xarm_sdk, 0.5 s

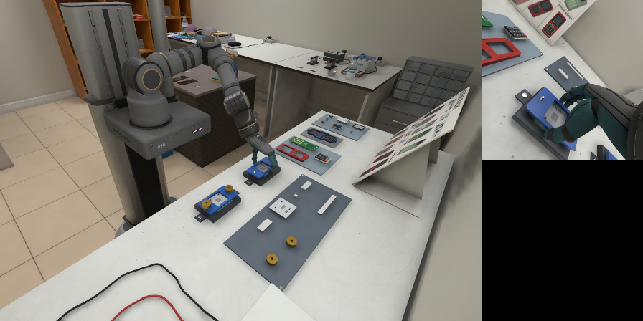R 471 138 833, 0 4 -100, 100 0 0, 50, tips 13 8 105, 20 71 105, 6 71 105. Base. Camera 830 -397 1315, -52 62 -59, 74 67 4
arm.set_servo_cartesian([471.2, 138.1, 832.9, -179.8, -2.0, 89.8])
arm.set_gripper_position(525)
arm.move_thumb(13.0, 8.3, 104.6)
arm.move_index(20.3, 70.7, 105.3)
arm.move_middle(5.8, 70.7, 104.9)
base.move(0.0, 0.0, 0.0)

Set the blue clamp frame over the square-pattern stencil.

arm.set_servo_cartesian([470.9, 137.7, 828.7, -179.8, -2.1, 89.8])
arm.set_gripper_position(369)
arm.move_thumb(13.6, 18.1, 104.2)
arm.move_index(20.0, 65.9, 105.1)
arm.move_middle(5.6, 65.1, 104.1)
